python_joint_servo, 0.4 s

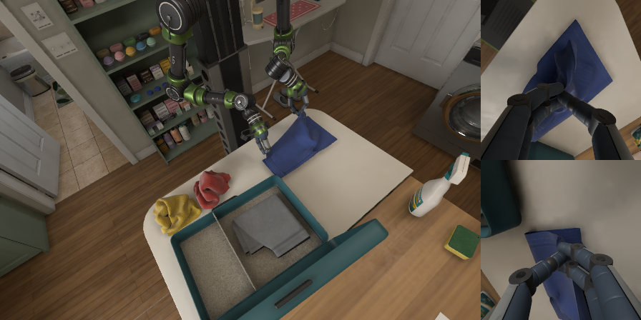R joints -26 -31 128 -38 -51 -131, 380 -151 87, 31 0 -95, -94 17 -31, 0, tips 0 1 143, 12 4 147, -12 -5 143. L joints -49 -22 132 -50 -95 -101, 335 95 129, 23 0 -97, 76 62 18, 0, tips 0 3 145, 12 -5 146, -12 -3 147. Torso joints 732. Base. Camera 872 -537 895, -53 27 -81, 60 79 -13
right.servo_j([-0.461, -0.541, 2.235, -0.656, -0.885, -2.282])
right.gripper.move(0.000)
right.move_thumb(0.000, 0.001, 0.143)
right.move_index(0.012, 0.004, 0.147)
right.move_middle(-0.012, -0.005, 0.143)
left.servo_j([-0.850, -0.391, 2.307, -0.873, -1.655, -1.768])
left.gripper.move(0.000)
left.move_thumb(0.000, 0.003, 0.145)
left.move_index(0.012, -0.005, 0.146)
left.move_middle(-0.012, -0.003, 0.147)
torso.move(0.732)
base.move(0.000, 0.000, 0.000)

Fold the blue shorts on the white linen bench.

right.servo_j([-0.499, -0.574, 2.196, -0.745, -0.837, -2.166])
right.move_thumb(0.000, 0.029, 0.122)
right.move_index(0.012, -0.023, 0.130)
right.move_middle(-0.012, -0.023, 0.131)
left.servo_j([-0.902, -0.436, 2.260, -0.889, -1.647, -1.636])
left.move_thumb(0.000, -0.028, 0.121)
left.move_index(0.012, 0.021, 0.131)
left.move_middle(-0.012, 0.024, 0.130)
